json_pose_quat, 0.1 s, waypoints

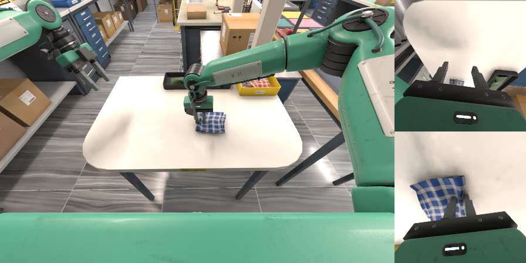R 560 -14 14, 0 -9 -100, 9 99 -9, 21. L 615 368 169, -13 -37 -92, 98 -16 -7, 59. Base. Head 0 52. Camera 130 2 490, 61 0 -79, 0 -100 0
{"right": {"position": [0.560, -0.014, 0.014], "rotation": [0.001, 0.045, 0.998, -0.045], "gripper": 0.021}, "left": {"position": [0.615, 0.368, 0.169], "rotation": [0.101, 0.742, 0.639, -0.172], "gripper": 0.059}, "base": [0.000, 0.000, 0.000], "head": [0.000, 0.908]}

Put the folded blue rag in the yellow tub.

{"right": {"position": [0.559, -0.017, 0.012], "rotation": [-0.001, 0.044, 0.998, -0.046], "gripper": 0.015}, "left": {"position": [0.615, 0.367, 0.168], "rotation": [0.102, 0.741, 0.640, -0.175]}, "base": [0.000, 0.000, 0.001], "head": [-0.013, 0.904]}
